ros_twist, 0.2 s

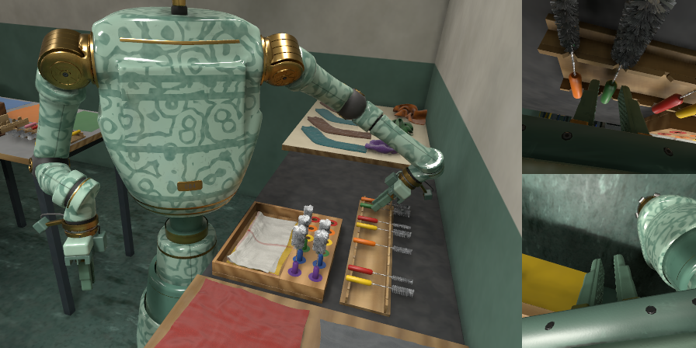R 247 -237 46, 13 -1 -99, -99 9 -13, 15. L 49 597 36, -33 -49 -81, 83 -56 0, 26. Base. Camera 987 -77 646, -86 26 -43, 27 96 5

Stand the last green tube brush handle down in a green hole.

right_twist: {linear: {x: 0.000, y: 0.000, z: 0.000}, angular: {x: 0.00, y: 0.00, z: 0.00}}
right_gripper: {position: 0.015}
left_twist: {linear: {x: 0.000, y: 0.001, z: -0.023}, angular: {x: 0.00, y: 0.00, z: 0.00}}
left_gripper: {position: 0.026}
cmd_vel: {linear: {x: 0.000, y: 0.000}, angular: {z: 0.00}}
